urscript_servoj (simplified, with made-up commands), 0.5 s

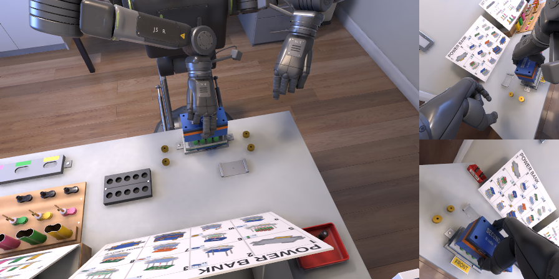R joints 132 10 -111 118 75 -80 104, 435 0 87, 2 -18 -98, 100 4 1, 52, tips 15 13 124, 24 80 125, 6 80 125, -10 43 56, -22 42 51. L joints 132 65 -98 123 96 -67 28, 444 201 187, 0 0 -100, -84 54 0, 15, tips 15 -26 124, 15 -68 125, 6 -43 74, -10 -40 66, -21 -39 59. Torso joints 174. Base. Camera 899 -52 669, -57 8 -82, 19 98 -3
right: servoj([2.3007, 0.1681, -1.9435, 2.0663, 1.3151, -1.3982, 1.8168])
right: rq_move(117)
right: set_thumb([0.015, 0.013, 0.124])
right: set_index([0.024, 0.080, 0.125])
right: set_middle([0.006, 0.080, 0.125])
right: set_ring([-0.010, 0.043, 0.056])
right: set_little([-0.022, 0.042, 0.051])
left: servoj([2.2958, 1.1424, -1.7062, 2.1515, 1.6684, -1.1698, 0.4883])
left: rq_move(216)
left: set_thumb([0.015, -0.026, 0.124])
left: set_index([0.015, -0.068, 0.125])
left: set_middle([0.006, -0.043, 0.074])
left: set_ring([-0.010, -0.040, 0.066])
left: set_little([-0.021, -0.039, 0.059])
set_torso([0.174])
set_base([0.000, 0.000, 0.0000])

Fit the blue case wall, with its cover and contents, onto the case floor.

right: servoj([2.2918, 0.1609, -1.9455, 2.0664, 1.3096, -1.4023, 1.8333])
right: rq_move(156)
right: set_thumb([0.016, 0.043, 0.118])
right: set_index([0.023, 0.065, 0.123])
right: set_middle([0.005, 0.065, 0.122])
right: set_ring([-0.011, 0.044, 0.055])
right: set_little([-0.021, 0.042, 0.051])
left: servoj([2.2956, 1.1434, -1.7063, 2.1516, 1.6685, -1.1694, 0.4876])
left: rq_move(217)
left: set_index([0.015, -0.067, 0.125])
set_base([0.000, 0.000, 0.0003])
